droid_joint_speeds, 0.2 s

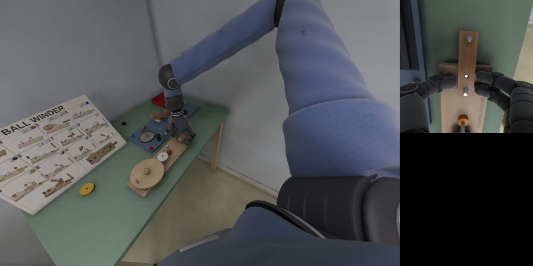R joints 119 34 -127 123 -63 10 -39, 628 -180 20, -2 -2 -100, -84 -54 3, 37, tips 0 -31 158, 15 28 160, -15 28 160. Torso joints 588. Base. Camera 129 -42 577, 63 -32 -70, -45 -89 0

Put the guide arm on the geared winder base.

[0.13, -0.01, 0.00, 0.02, -0.01, 0.11, 0.01, 0.75, 0.000, 0.000, 0.000, 0.000, 0.000, 0.000, 0.000, 0.000, 0.000, 0.008, 0.000, 0.000, 0.00]
